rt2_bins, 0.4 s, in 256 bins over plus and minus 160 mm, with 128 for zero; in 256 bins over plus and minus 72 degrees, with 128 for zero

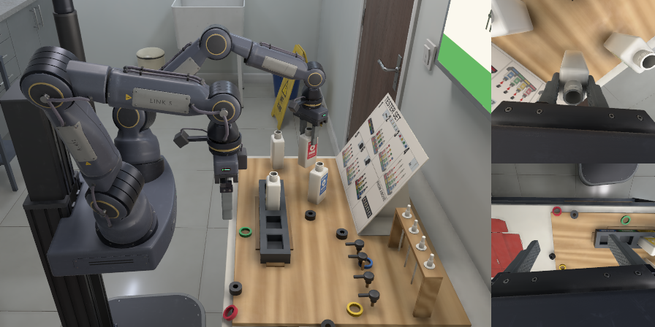R 320 -310 311, 0 0 -100, 0 100 0, 110. L 617 201 156, 0 0 -100, -56 83 0, 39. Base. Camera 292 -1119 907, 7 84 -53, 100 -9 0

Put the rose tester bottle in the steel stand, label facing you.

0 128 128 128 128 128 128 0 100 104 136 128 128 69 194 128 128 128
